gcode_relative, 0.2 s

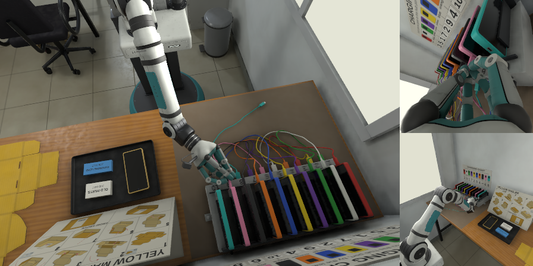R 807 233 924, 80 59 -9, -25 19 -95, 0, tips 0 -4 149, 20 -6 141, 9 8 147, -1 7 150, -9 0 151. Base. Camera 920 128 1599, -39 5 -92, 18 98 -2

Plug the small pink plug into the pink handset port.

G91 G1 X0.0 Y0.0 Z0.0 A0.0 B0.0 C0.0 S17.1
